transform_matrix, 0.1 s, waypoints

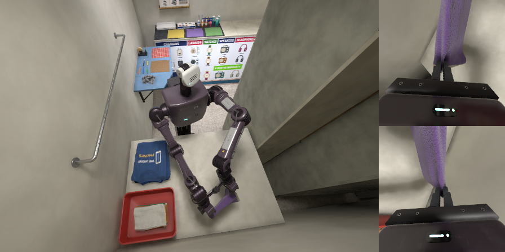R 733 -136 244, 54 15 -83, 79 23 56, 8. L 684 41 244, 53 15 -83, -80 -23 -55, 6. Base. Camera 671 -229 1212, -48 19 -85, 40 92 -2
right matrix: -0.275 0.793 0.543 0.733 0.961 0.231 0.150 -0.136 -0.006 0.563 -0.826 0.244; gripper: 0.008
left matrix: 0.273 -0.800 0.534 0.684 -0.962 -0.228 0.150 0.041 0.002 -0.555 -0.832 0.244; gripper: 0.006
base: 0.000 0.000 0.000

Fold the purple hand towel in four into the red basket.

right matrix: -0.276 0.794 0.541 0.733 0.961 0.231 0.152 -0.137 -0.004 0.562 -0.827 0.244; gripper: 0.005
left matrix: 0.276 -0.799 0.534 0.682 -0.961 -0.229 0.154 0.041 -0.001 -0.555 -0.832 0.243; gripper: 0.005
